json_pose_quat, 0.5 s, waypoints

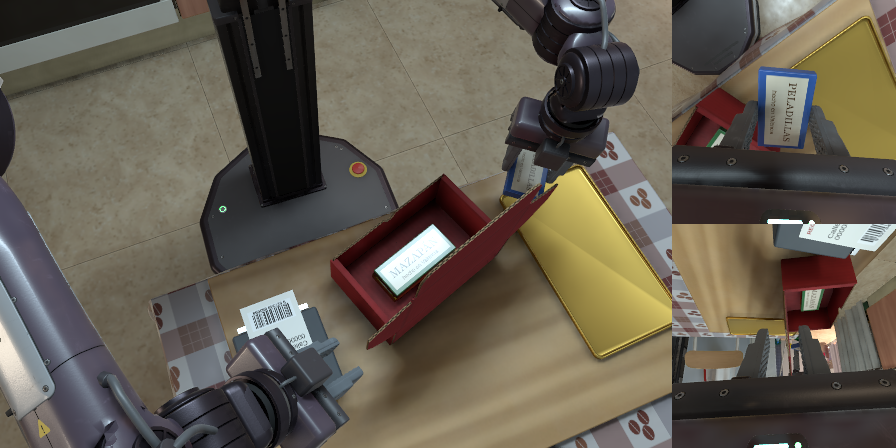R 517 -66 218, -24 62 -74, -93 -36 1, 30. L 328 283 133, -4 -2 -100, 58 81 -4, 53. Base. Camera 624 -102 840, -39 12 -91, 31 95 0
{"right": {"position": [0.517, -0.066, 0.218], "rotation": [0.200, -0.769, 0.530, 0.296], "gripper": 0.030}, "left": {"position": [0.328, 0.283, 0.133], "rotation": [0.016, -0.307, -0.951, 0.014], "gripper": 0.053}, "base": [0.000, 0.000, 0.000]}

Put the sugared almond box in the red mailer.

{"right": {"position": [0.517, -0.065, 0.218], "rotation": [0.199, -0.769, 0.530, 0.296]}, "left": {"position": [0.331, 0.166, 0.133], "rotation": [0.005, -0.473, -0.881, 0.006], "gripper": 0.052}}
